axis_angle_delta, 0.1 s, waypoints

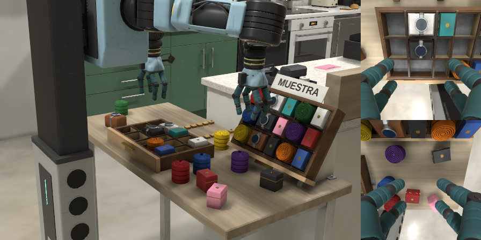R 383 -256 229, 0 0 -100, 1 -100 0, 44, tips 19 -30 131, 19 30 131, -19 30 131, -19 -30 131. L 303 179 199, 0 1 -100, -1 -100 -1, 74, tips 19 45 131, 19 -45 131, -19 -45 131, -19 45 131. Base. Camera -555 -1282 662, 53 79 -32, 83 -55 1

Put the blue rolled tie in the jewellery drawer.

right position: 0.0 0.0 0.0; rotation: -0.26 -0.54 -0.80 0.7; gripper: 4.3; thumb: 0.0 0.0 0.0; index: 0.0 0.0 0.0; middle: 0.0 0.0 0.0; ring: 0.0 0.0 0.0
left position: 0.0 -3.1 -0.8; gripper: 6.0; thumb: 0.0 -0.5 0.0; index: 0.0 0.7 0.0; middle: 0.0 0.7 0.0; ring: 0.0 -0.7 0.0
base: 0.1 0.0 0.0
